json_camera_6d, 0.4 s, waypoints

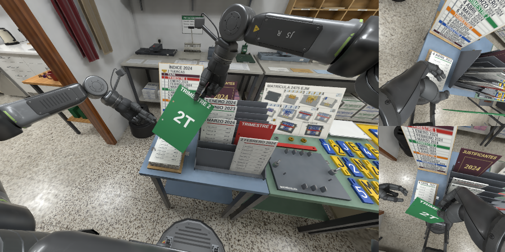R 26 -102 447, -54 82 20, 25 -7 97, 0, tips 14 41 124, 24 52 125, 5 54 124, -10 42 56, -22 42 51. L -164 -32 548, 87 50 2, 11 -15 -98, 33, tips 15 -22 125, 24 -71 125, 6 -71 125, -10 -40 66, -21 -39 60. Base. Head 8 45. Camera 600, 0 -70 -71
{"right": {"position": [0.026, -0.102, 0.447], "rotation": [-0.804, -0.570, 0.168, 0.252, -0.070, 0.965], "gripper": 0.000, "thumb": [0.014, 0.041, 0.124], "index": [0.024, 0.052, 0.125], "middle": [0.005, 0.054, 0.124], "ring": [-0.010, 0.042, 0.056], "little": [-0.022, 0.042, 0.051]}, "left": {"position": [-0.164, -0.032, 0.548], "rotation": [0.484, -0.855, 0.187, 0.113, -0.151, -0.982], "gripper": 0.033, "thumb": [0.015, -0.022, 0.125], "index": [0.024, -0.071, 0.125], "middle": [0.006, -0.071, 0.125], "ring": [-0.010, -0.040, 0.066], "little": [-0.021, -0.039, 0.060]}, "base": [0.000, 0.000, 0.000], "head": [0.141, 0.786]}

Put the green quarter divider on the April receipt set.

{"right": {"position": [0.025, -0.102, 0.447], "rotation": [-0.799, -0.577, 0.168, 0.248, -0.062, 0.967], "gripper": 0.000, "thumb": [0.018, 0.062, 0.116], "index": [0.021, 0.041, 0.121], "middle": [0.005, 0.045, 0.120], "ring": [-0.010, 0.042, 0.056], "little": [-0.021, 0.041, 0.051]}, "left": {"position": [-0.112, -0.082, 0.487], "rotation": [0.538, -0.812, -0.227, -0.264, 0.093, -0.960], "gripper": 0.033, "thumb": [0.015, -0.022, 0.124], "index": [0.024, -0.071, 0.125], "middle": [0.006, -0.071, 0.125], "ring": [-0.010, -0.040, 0.066], "little": [-0.021, -0.039, 0.060]}, "base": [0.000, 0.000, 0.000], "head": [0.140, 0.786]}
